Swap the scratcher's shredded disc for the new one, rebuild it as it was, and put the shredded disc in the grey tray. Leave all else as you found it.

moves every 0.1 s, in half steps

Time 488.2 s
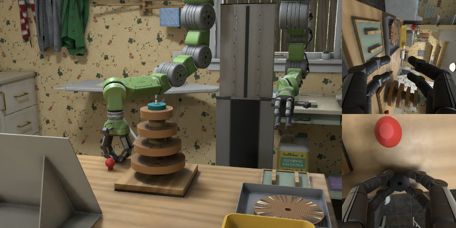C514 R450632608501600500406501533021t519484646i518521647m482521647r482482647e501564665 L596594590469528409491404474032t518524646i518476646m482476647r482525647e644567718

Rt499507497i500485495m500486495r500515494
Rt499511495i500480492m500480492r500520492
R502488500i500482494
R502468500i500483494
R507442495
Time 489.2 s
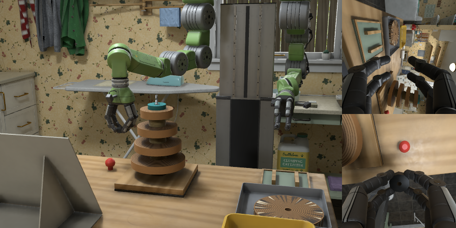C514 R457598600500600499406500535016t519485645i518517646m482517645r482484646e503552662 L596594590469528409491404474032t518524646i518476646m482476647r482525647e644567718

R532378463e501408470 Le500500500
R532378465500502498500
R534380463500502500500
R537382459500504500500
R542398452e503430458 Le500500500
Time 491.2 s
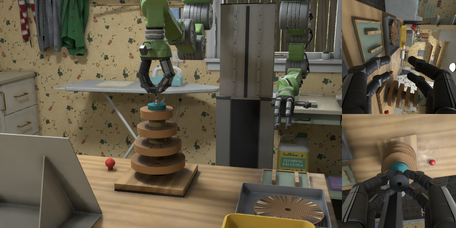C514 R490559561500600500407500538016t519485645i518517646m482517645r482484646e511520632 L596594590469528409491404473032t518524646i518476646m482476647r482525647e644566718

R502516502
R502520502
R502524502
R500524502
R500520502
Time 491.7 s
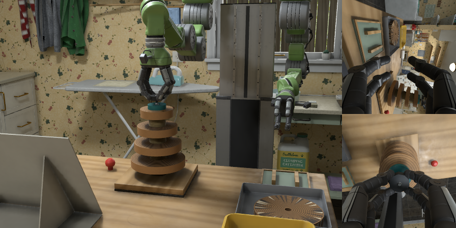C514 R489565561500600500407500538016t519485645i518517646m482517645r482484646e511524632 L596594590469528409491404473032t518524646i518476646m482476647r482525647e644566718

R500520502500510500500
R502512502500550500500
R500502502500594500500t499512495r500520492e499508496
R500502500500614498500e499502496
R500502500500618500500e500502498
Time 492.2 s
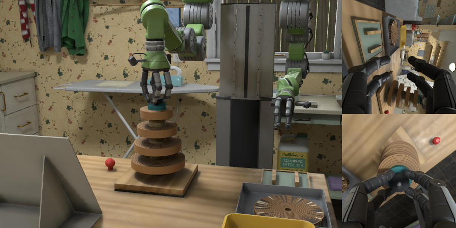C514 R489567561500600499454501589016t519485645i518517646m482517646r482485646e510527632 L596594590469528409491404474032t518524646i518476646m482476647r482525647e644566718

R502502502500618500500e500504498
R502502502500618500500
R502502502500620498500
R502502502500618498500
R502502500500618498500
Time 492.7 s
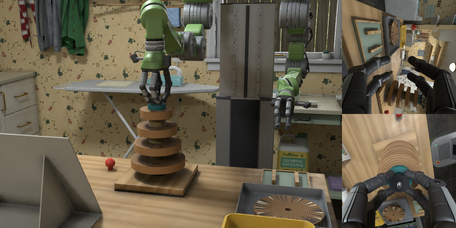C514 R489567561500600499560501580016t519485645i518517646m482517646r482485646e510531631 L596594590469528409491404474032t518524646i518476646m482476647r482525647e644566718

R502502500502618498500
R504502501502618498500
R504502501500618500500
R504502501500618500500
R504502501500618498500
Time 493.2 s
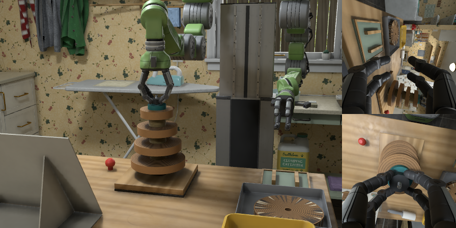C514 R489567561500600499600500492016t519485645i518517646m482517646r482485646e510533630 L596594590469528409491404474032t518524646i518476646m482476647r482525647e644566718

R502502500500618498500
R502502500500618498500
R502502498500618498500
R502502498500618500500
R502502498500618500500
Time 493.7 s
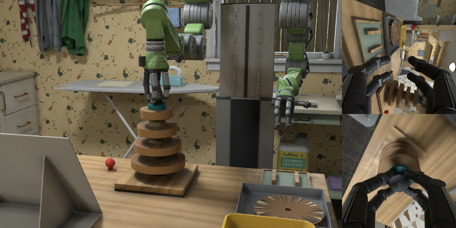C514 R489567561500600500525500403016t519484645i518516645m482517645r482484646e510533630 L596593590469528409491404474032t518524646i518476646m482476647r482525647e644566718

R502502498500618498500
R502502500498618498500
R502502500498618500500
R502502500500618500500
R502502500500610500500
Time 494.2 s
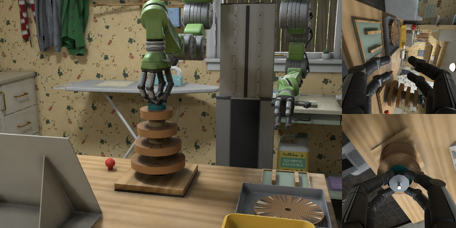C514 R489568561500600500425500434016t519484645i518516645m482517645r482484646e510533630 L596594590469528409491404474032t518524646i518476646m482476647r482525647e644566718

R500502500500570500500
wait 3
Rt500507497i500491497m500490496r500510496
Rt500501500i500499500m500499500r500501500
Rt500499500i500501500m500501500r500499500
R502502500t500499500i500501500m500501500r500499500
Rt500498500i500502500m500502500r500499500
Rt500498500i500503500m500503500r500498500
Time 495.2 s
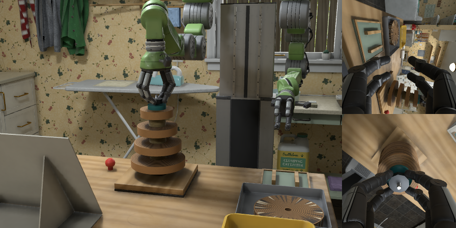C514 R489568561500600500413500451021t519481646i518519646m482520646r482481646e510533630 L596594590469528409491404474032t518524646i518476646m482476647r482525647e644566718

Rt500491500i500510500m500509500r500490500
Rt499491500i500510500m500509500r500488500
Ri500506501m500506501r500490500
Rt500498501m500502501r500497500
R499498504500474500500r500501500e499486504 Le500500502
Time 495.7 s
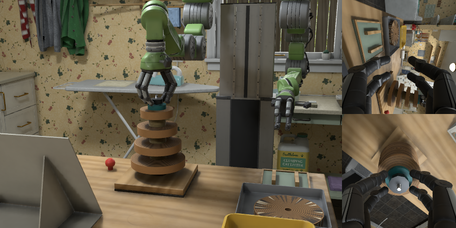C514 R490568561500600500414500448040t518472646i518528647m482528647r482470646e510533630 L596594590469528409491404473032t518524646i518476646m482476647r482525647e644566718

R499498504500426500500e502468511 Le501500496
R500496502500394500500e504456513 Le500500500
R502494502498384500500
R502496502498384500500
R500498502500384500500
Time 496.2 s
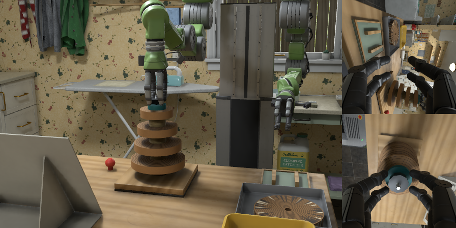C514 R490568561500600499487499401039t519473647i518528647m482528647r482472646e511525633 L596594590469528409491404473032t518524646i518476646m482476647r482525647e644566718

R500496502500384500500e500486500
R500496502500382500500e500498498
R502498502500382502500e501504496
R502498502500384502500
R502498502500384500500e500496500
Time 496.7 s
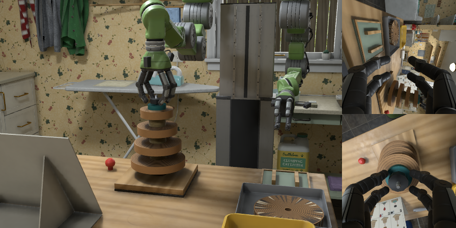C514 R490567561500600500589500455039t519473647i518528647m482528647r482472646e511523633 L596594590469528409491404473032t518524646i518476646m482476647r482525647e644565718

R502498502500382500500e500502500
R499500504500382500500e498504500
R500498502500384500500e498502500
R500498502500384500500e500502498
R502498502498382500500e500502498
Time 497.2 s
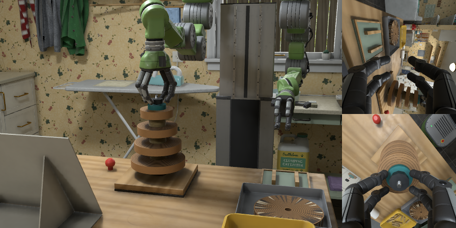C514 R489567561501600500580499561039t519473647i518528647m482528647r482472646e511523633 L596594590469528409491404473032t518524646i518476646m482476647r482525647e644565718

R502500502498382500500e500502498
R502498502500382502500e500502498
R499498504500384502500
R502498502498384500500e502496502
R502498502498382500500e500504500
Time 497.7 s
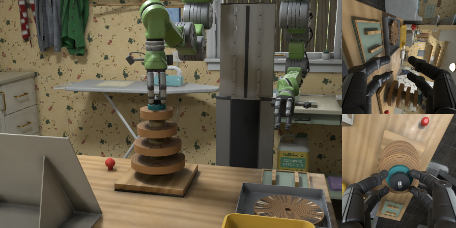C514 R490567561500600500480500598039t519473647i518528647m482528647r482472646e511523633 L596594590469528409491404473032t518524646i518476646m482476647r482525647e644565718

R500498502500382500500e500504498
R500498502500382500500e500500498
R500498502500382500500e500500500
R501500504500410500500 Le502508498
R501498504498456500500
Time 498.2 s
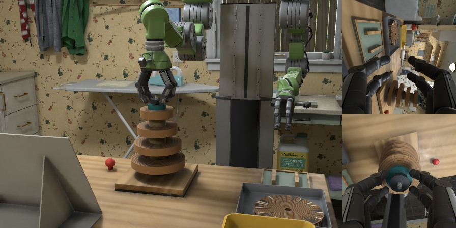C514 R490567561500600500408500539039t519473647i518528647m482528647r482472646e511523633 L596594590469528409491404473032t518524646i518476646m482476647r482525647e644565718

hold
R500498502
hold
Rt500506500i500495500m500495500r500505500
hold
R502498502t500506500i500495500m500495500r500505500
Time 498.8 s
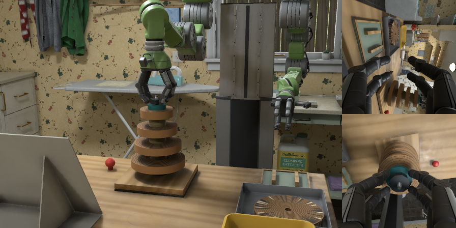C514 R489567561501600500408501538031t519477647i518525647m482525647r482475646e511523633 L596594590469528409491404473032t518524646i518476646m482476647r482525647e644565718

Rt500506500i500495500m500495500r500505500
Rt500506500i500495500m500495500r500505500
Rt500506500i500495500m500494500r500505500
Rt500506500i500495500m500499500r500505500
Rt500501499i500498499r500505500
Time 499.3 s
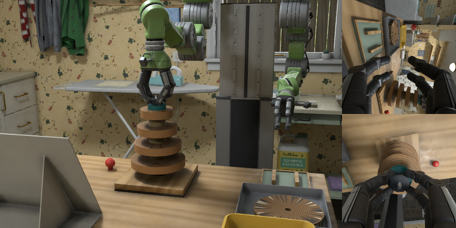C514 R490567561501600500408501538018t519485647i518519647m482521647r482482647e511523633 L596594590469528409491404473032t518524646i518476646m482476647r482525647e644565718

Rt500504498i500494498m500492498r500504499
Rt500509496i500486495m500483494r500511496
Rt500514494i500480492m500477491r500517492
Rm500479491r500517492
R502498502500526500500m500480492r500517492
R502498502500574500500t499513495r500518493
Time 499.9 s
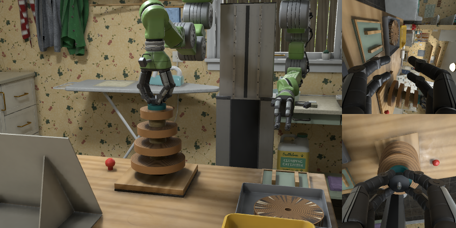C514 R489568561501600500411501545014t519486646i518516646m482518646r482483646e511523633 L596594590469528409491404473032t518524646i518476646m482476647r482525647e644565718

R502496502500608500500
R502498502500616500500t499514494i500480491m500478491r500519492
R502498502500616500500e499508494
R502498502502618500500e500494498 Le500504498
R504498503500618500500e501496496
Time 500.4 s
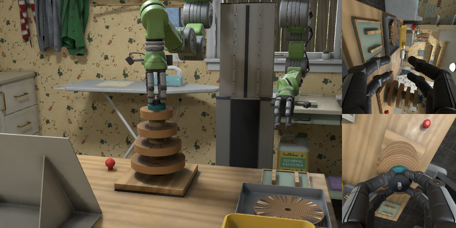C514 R489568561500600500497500600014t519486646i518516646m482518646r482483646e511527632 L596594590469528409491404473032t518524646i518476646m482476647r482525647e644565718

R504496501500618500500e500500498
R504498501500616498500e499500496
R504498501500616498500e501500496
R504498501500618500500e501498496
R504498501500618500500e500498498
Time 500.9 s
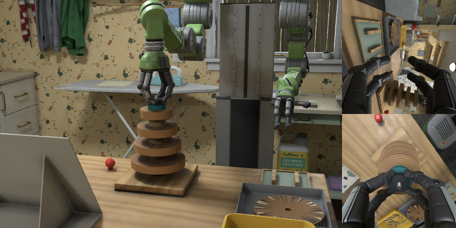C514 R489568561500600500589500546014t519486646i518516646m482518646r482483646e511527632 L596594590469528409491404474032t518524646i518476646m482476647r482525647e644565718

R504498499500618500500e500496498 Le500506500
R502498498500618500500e500496498
R502496498500616500500e498498498
R502498498500616500500e498500498
R502498498498618500500e500502498
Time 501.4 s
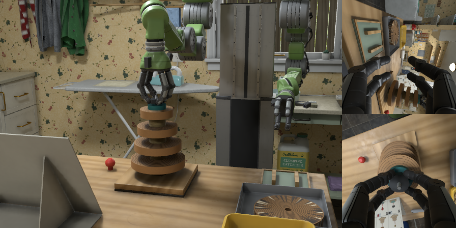C514 R489568561500600500580500440014t519486646i518516646m482517646r482483646e511527632 L596594590469528409491404474032t518524646i518476646m482476647r482525647e644565718

R502496498498618500500e500502498
R500498498500616500500e498500498
R500498498500616500500e498498498
R500496500498618500500e500498502 Le502504500
R500498500498618500500e500498500
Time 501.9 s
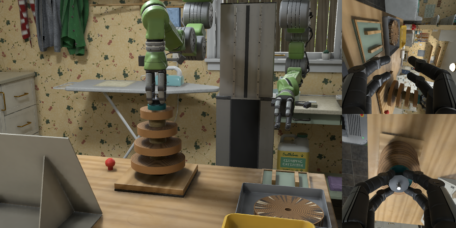C514 R490568561500600500481500402014t519486646i518516646m482517646r482483646e511527632 L596594590469528409491404473032t518524646i518476646m482476647r482525647e644565718

R500498500500618500500
R500496500500618500500i500481492m500480491r500521491e499512496
R500498500498590500500
R500498502498542500500
hold
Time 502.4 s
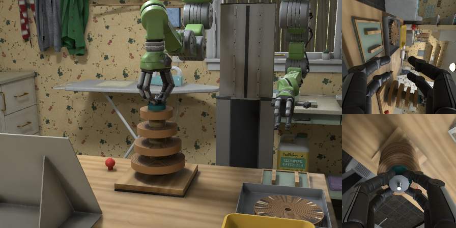C514 R490568561501600500414500450014t519486646i518516646m482517646r482483646e510530631 L596594590469528409491404473032t518524646i518476646m482476647r482525647e644565718

hold
Rt499511496i500486495m500484494r500516494
Rt500504498i500495498m500494498r500505498
Rt500499500i500501500m500501500r500499500
Rt500499500i500501500m500501500r500499500
Rt500499500i500501500m500501500r500499500
R502498502t500498500i500502500m500502500r500498500
Rt500493500i500506500m500506500r500495500
Rt499487500i500512500m500511500r500489500
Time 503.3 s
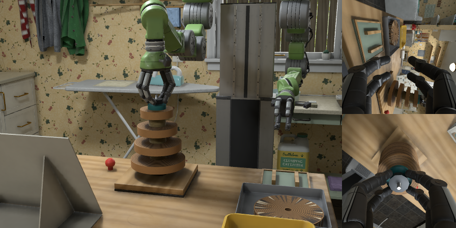C514 R489568561501600500413500450026t519479647i518521646m482523647r482477646e510530631 L596594590469528409491404473032t518524646i518476646m482476647r482525647e644565718

Rt499490500i500509500r500491500
Rt499496500i500504500m500503500r500496500
R500498502500494500500
R500498502500452500500r500501500
R502498502500406500500r500501500
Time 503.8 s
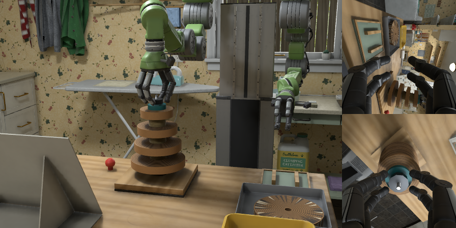C514 R489568561501600500428500430039t518472647i518528646m482528647r482471646e510529631 L596594590469528409491404473032t518524646i518476646m482476647r482525647e644565718

R502498502500386500500
R502498502500382502500e503472507 Le501500496
R502498502498382502500
R502498502500382500500e499490504
R499498504500384500500e498502498
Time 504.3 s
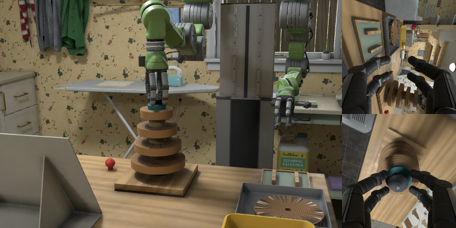C514 R490568561500600500521500402039t518472647i518528646m482528647r482472646e511523633 L596594590469528409491404474032t518524646i518476646m482476647r482525647e644565718

R500498502500384500500e498504498
R500500502500384500500e498500498
R502500502500382500500e501500496
R502498502500382500500e501502496
R502498502500382500500
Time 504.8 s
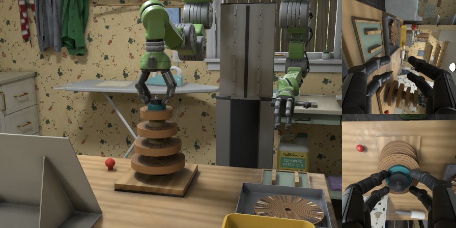C514 R490568561501600500599499487039t518472647i518528646m482528647r482472646e511524633 L596594590469528409491404473032t518524646i518476646m482476647r482525647e644565718

R500498502498382502500e502494502
R499498504498382502500e500502502
R501498504500384500500e500504500
R502498502500384500500e499502496
R502498502500382500500e500502498
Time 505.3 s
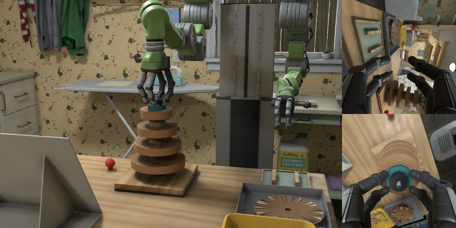C514 R490568561501600500555500583039t518472647i518528646m482528647r482472646e511524633 L596594590469528409491404473032t518524646i518476646m482476647r482525647e644565718

R500498502500382502500e500500498 Le502510498
R500498502498382502500e500502498
R502498502498382500500e500504498
R502498502500384500500e501502496
R500500502500384500500e501500496
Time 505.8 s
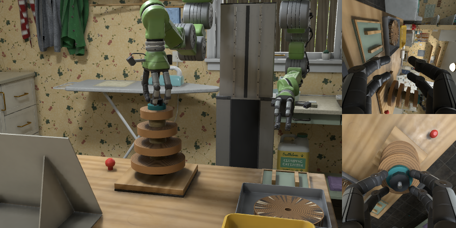C514 R490568561500600500449500586039t518472647i518528646m482528647r482472646e511524633 L596594590469528409491404474032t518524646i518476646m482476647r482525647e644565718

R500500502500382500500e500500498
R501498504498390500500 Le500506498
R502498502498432500500
R500498502500478500500
hold
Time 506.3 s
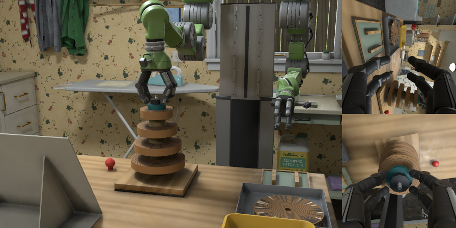C514 R489568561501600500408501538039t518472647i518528646m482528647r482472646e511523633 L596594590469528409491404473032t518524646i518476646m482476647r482525647e644565718

hold
hold
R501498504
Rt500505500i500495500m500495500r500504500
hold
Rt500505500i500495500m500495500r500504500
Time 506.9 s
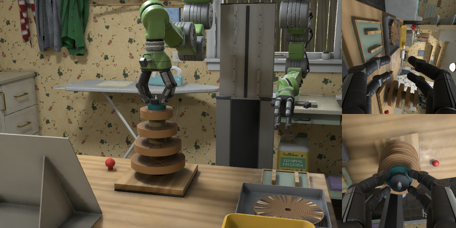C514 R489568561501600500408501539031t518477647i518524646m482524647r482475646e511523633 L596594590469528409491404473032t518524646i518476646m482476647r482525647e644565718

Rt500505500i500495500m500495500r500504500
Rt500505500i500495500m500495500r500504500
Rt500505500i500495500m500494500r500504500
Rt500505500i500495500m500499500r500504500
Rt500501500i500501500r500504501
Rt500500499r500504500
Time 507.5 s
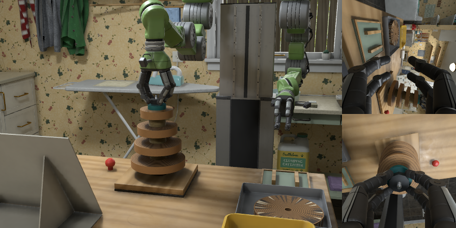C514 R489567561501600500408501539022t518482647i518520647m482521647r482481647e511523633 L596594590469528409491404473032t518524646i518476646m482476647r482525647e644565718

Rt500505498i500494498m500494498r500503499
Rt500510497i500485495m500485495r500510496
Rt500513496i500481493m500481493r500514494
R502498502500526500500t500511496i500483494
R502498502500574500500m500484494
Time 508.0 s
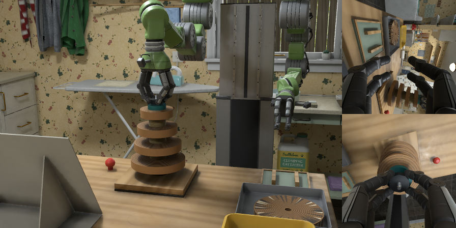C514 R489568561501600500415501553016t519485646i518517646m482518646r482483646e511523633 L596594590469528409491404473032t518524646i518476646m482476647r482525647e644565718

R502498502500606500500
R502498502500616500500t500511496i500484494m500483494r500515495
R502498502500616500500t500512495i500482493m500481493r500517493e501510494
R502498500500616500500t499514494i500480491m500479491r500519492e501498496
R504498501500618500500i500478491m500478491r500520492e501496496
